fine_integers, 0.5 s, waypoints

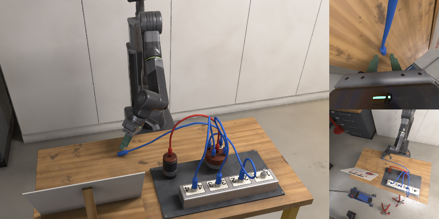R 457 -193 50, 16 -50 -85, 78 -46 42, 34. Base. Camera 1556 -281 1043, -78 19 -59, 23 97 0
45687,-19280,5001,23046,11984,-1177,3378,0,0,0

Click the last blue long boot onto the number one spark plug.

46809,-19868,2356,23236,13241,-2228,3378,3,8,0
